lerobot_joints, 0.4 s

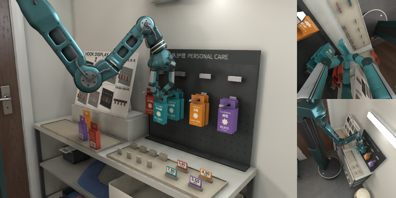R joints -7 25 113 -14 -105 -156, 506 41 251, -6 10 -99, -91 39 9, 0, tips 0 -7 152, 9 5 153, -6 4 152. Torso joints 840. Base. Camera 265 -838 427, 22 95 -21, 97 -23 0
{"j1.pos": -6.9, "j2.pos": 24.6, "j3.pos": 112.8, "j4.pos": -14.4, "j5.pos": -104.6, "j6.pos": -155.9, "grip.pos": 0, "thumb_x.pos": 0.0, "thumb_y.pos": -7.2, "thumb_z.pos": 151.7, "index_x.pos": 9.3, "index_y.pos": 5.4, "index_z.pos": 153.1, "middle_x.pos": -6.4, "middle_y.pos": 3.7, "middle_z.pos": 151.9, "t1.pos": 839.5, "forward.pos": 0.0, "left.pos": 0.0, "turn_left.pos": 0.0}

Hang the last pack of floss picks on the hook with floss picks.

{"j1.pos": -12.3, "j2.pos": 25.9, "j3.pos": 109.9, "j4.pos": -24.3, "j5.pos": -103.2, "j6.pos": -156.6, "grip.pos": 0, "thumb_x.pos": 0.0, "thumb_y.pos": -0.3, "thumb_z.pos": 148.2, "index_x.pos": -3.3, "index_y.pos": -2.1, "index_z.pos": 145.9, "middle_x.pos": 3.2, "middle_y.pos": -1.8, "middle_z.pos": 145.8, "t1.pos": 839.6, "forward.pos": 0.0, "left.pos": 0.0, "turn_left.pos": 0.0}
